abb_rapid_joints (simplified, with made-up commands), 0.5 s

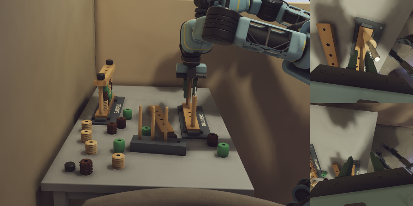R joints 138 3 -100 55 -70 93 -89, 606 -20 221, 0 1 -100, -65 -76 -1, 50. L joints -40 141 60 99 104 -72 -4, 528 218 84, -1 0 -100, -85 -52 0, 22. Torso joints 368. Base. Camera -85 1475 504, 50 -81 -31, -85 -53 3
T_ROB_R: MoveAbsJ [138.2,3.1,-99.8,54.8,-69.9,93.2,-89.0], v10, fine, tool0;
T_ROB_R: g_MoveTo 50.4;
T_ROB_L: MoveAbsJ [-39.8,141.3,60.5,99.4,103.8,-72.1,-4.2], v10, fine, tool0;
T_ROB_L: g_MoveTo 21.9;
Set_torso [368.4];
Set_base [0.0,0.0,0.0];

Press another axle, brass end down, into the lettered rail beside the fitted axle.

T_ROB_R: MoveAbsJ [138.2,3.2,-99.8,54.9,-69.9,93.2,-88.9], v10, fine, tool0;
T_ROB_L: MoveAbsJ [-34.6,141.1,62.2,98.8,108.3,-77.1,-5.7], v150, fine, tool0;
Set_base [0.1,-0.2,0.0];
